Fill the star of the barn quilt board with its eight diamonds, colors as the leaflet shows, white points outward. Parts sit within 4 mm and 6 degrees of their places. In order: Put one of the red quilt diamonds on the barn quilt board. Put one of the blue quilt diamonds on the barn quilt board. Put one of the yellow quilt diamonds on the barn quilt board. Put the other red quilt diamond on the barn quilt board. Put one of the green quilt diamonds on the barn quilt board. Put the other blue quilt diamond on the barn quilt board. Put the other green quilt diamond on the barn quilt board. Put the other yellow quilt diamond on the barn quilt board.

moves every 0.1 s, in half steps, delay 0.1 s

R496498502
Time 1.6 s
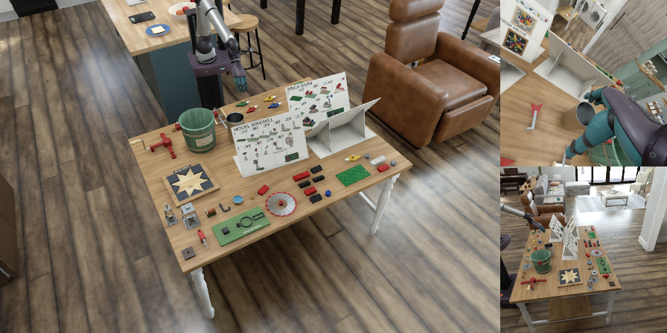C547 R473812708500600500529500404096t515488623i521606624m504606625r487607622l472604602e419715797

hold
Ri501500500r500489501l500498501
Ri502500500m501500500r500458494l502476507
Rm502500500r502436467l506446496
Rm502500500r503448447l507438468
Ri501500500r502476456l504462454
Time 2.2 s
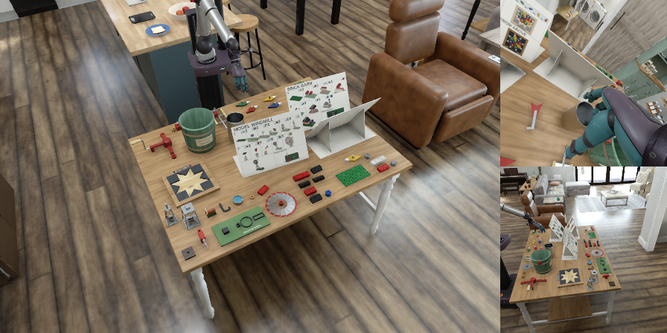C547 R473812708500600500529500404096t515488623i523605624m505606625r488564614l474578609e419715797

Rl502488462
Rl500500484
Rt500501500i500499500m500499500r500501495l501500494
R508504511500502500500t500512501i500485501m500488500
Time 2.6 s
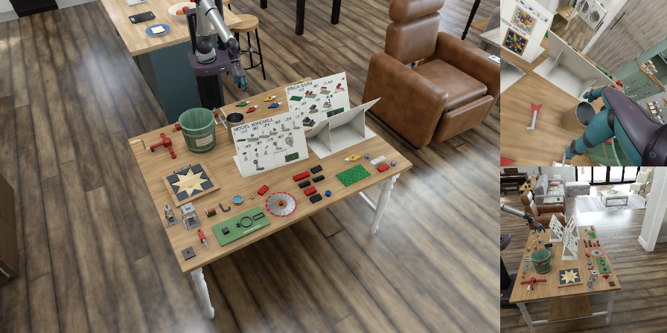C547 R473812708500600500529500404096t515488623i524605624m506606625r490540570l479539562e419715797

R525510525500504500500i500485501
R548520547500508500500t500514501i500487500m500488500r500500499
R570530564500512500500t500512500i500489500m500488500
R584538579499516498500t500513500i500488500m500488500
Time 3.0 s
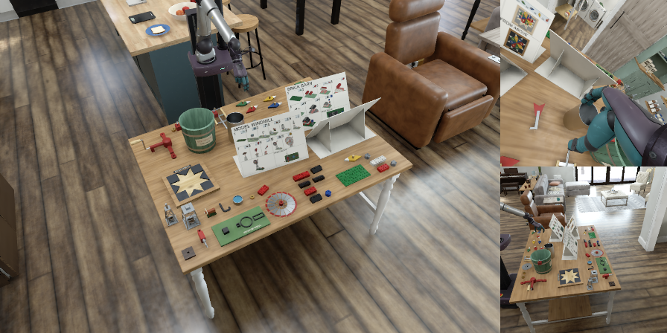C547 R476814711500600500527500404077t515500624i524590625m506594625r490540566l479539559e421715797

R593542586499518498500t500513500i500488500m500488500
R597546590499518498500t500512500i500488500m500488500
R598548592500518500500t500510500i500493500m500488500
R598550592500518500500t500509500i500495500m500493500
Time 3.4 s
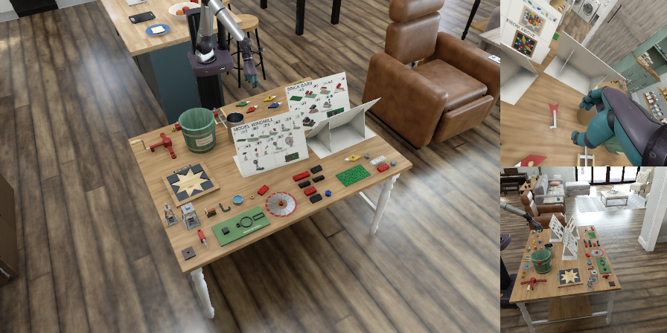C547 R491821725500600500518500402047t515515624i524576625m506580625r490540566l479539559e430717799

R597550590500518500500t500502500i500497500m500495500
R597552590500518500500t500503500m500497500
R597552590500518500500t500503499i500497499m500497499r500500499
R596556591500518500500t501513497i499493499m500493498r500500497l500501498
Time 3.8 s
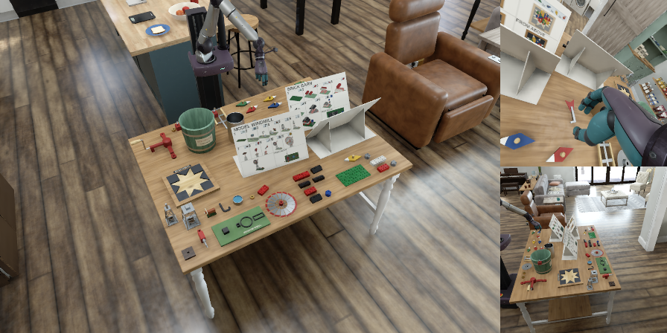C547 R508830740500600500508500400034t515522624i524570625m506571625r490540566l479539559e443721800

R595558589500518500500t500504499i500498499m500498499r500500499l500501500
R594562588500518500500t501508498i500496499m500496499r500500498l500500499
R594564588499518498500t499494502i501504501m500503501r500500502l500500501
R591568587499516498500
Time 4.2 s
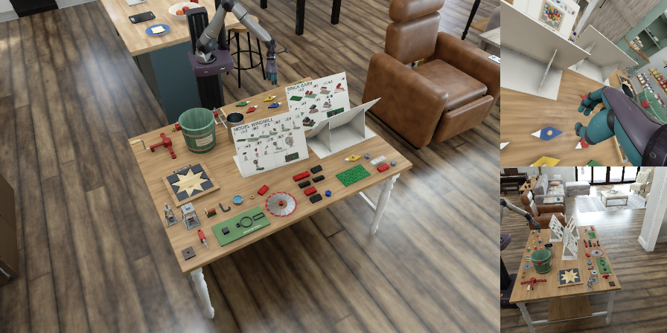C547 R525839755499600500497500400021t516530623i523566624m506567624r490540565l479540558e459730803

R590570585499516498500l500500501
R586576583500516500500
R584582579500516500500e583600523
R576590572500514500500
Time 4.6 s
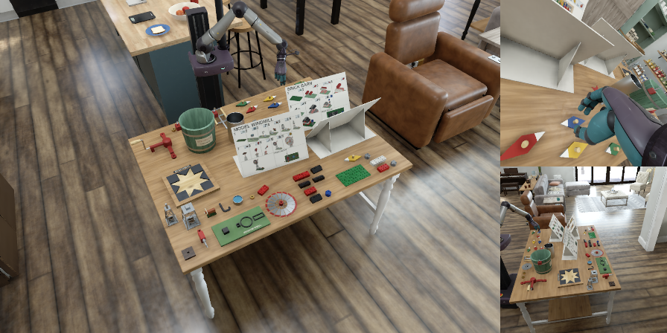C547 R538850767500600499488499401029t515525625i524569625m506569625r490540566l478539559e474743809

R567596564502512499500
R552594549502510499500
R535586535
R520570521499504498500
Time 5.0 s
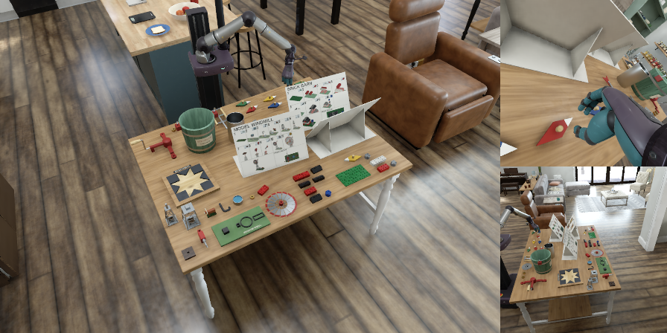C547 R553867780499600500479500402030t515525625i524569625m506569625r490540566l478539559e486760812

R508550511
R503530505
hold
hold
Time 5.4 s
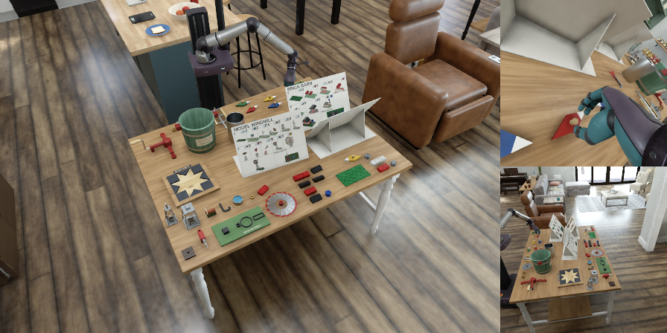C547 R555877783500600500477500403030t515525625i524569625m506569625r490540566l478539559e490769814

hold
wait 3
R496496500
hold
hold
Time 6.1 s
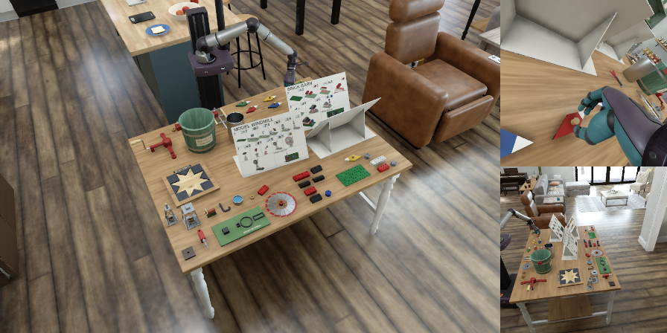C547 R555878783500600500478500403030t515525625i524569625m506569625r490540566l478539559e490770814

hold
R498500501t500502500i500498500
R496514502t500507500i500495500m500496500
R495528503i500495500
R495538503t500506500i500494500m500496500
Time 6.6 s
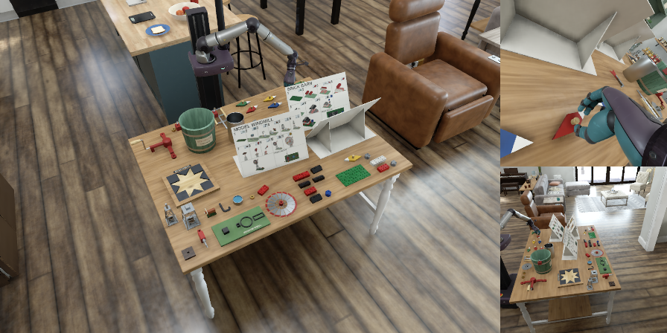C547 R555879783500600500478500403024t515528625i524566626m506567625r490540566l478539559e490770814

R496538502t500505500i500494500m500496500
R496530500t500505500i500494500m500496501
R498518501t500505500i500494500m500496501
R498508501t500505500i500494500m500495500
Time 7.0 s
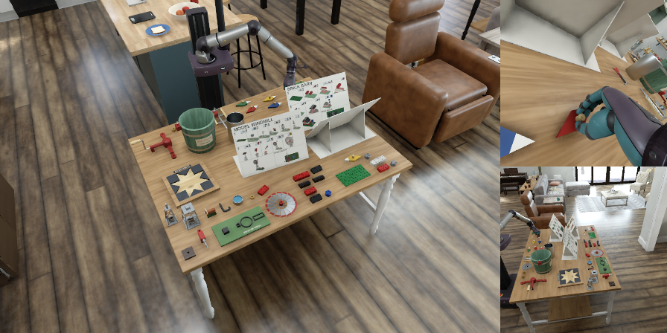C547 R555885783500600500478500403011t515535625i524559626m506562626r490540566l478539559e492774814

Rt500502500i500497500m500494500
Rt501500499i499499499m500494499
Ri499500499m500497499
Rt501505499i499496499m500500499r500500499
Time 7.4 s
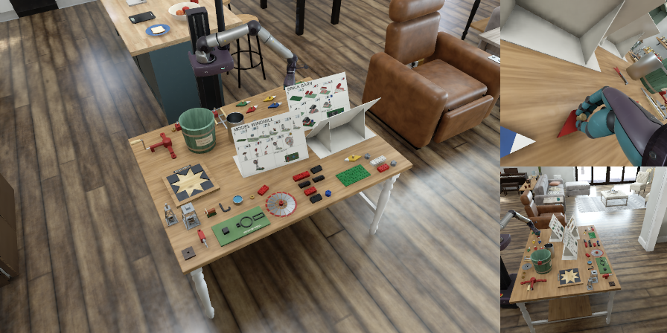C547 R555885783500600500478500403007t514536625i524557626m506557626r490540566l478539559e492775814

Rr500500498l501500499
R496492502
R496478500r500500498
R492452502
R486426503
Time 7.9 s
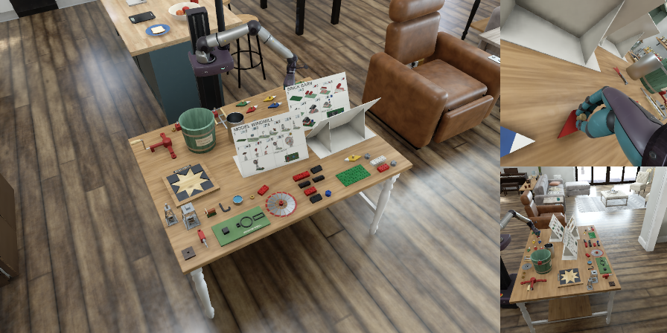C547 R555884783500600500478500403006t514537625i524557626m506558625r490540565l479539558e492774814

R467408511e467418498
R448400517e454402500
R427404522e446396505
R418416525e440402512
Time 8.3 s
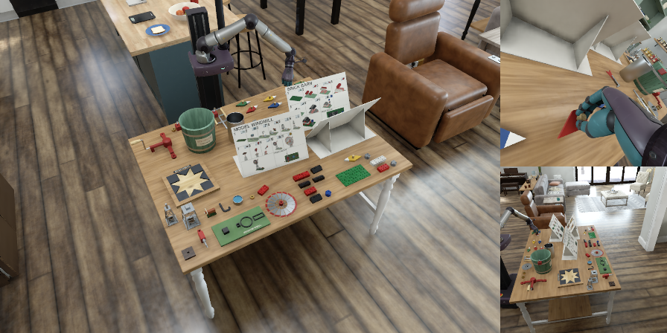C547 R551871784500600500478500403006t514537625i524557626m506558625r490540564l479539558e487761814

R418436525e444418515
R426452523
R442468518
R457478512
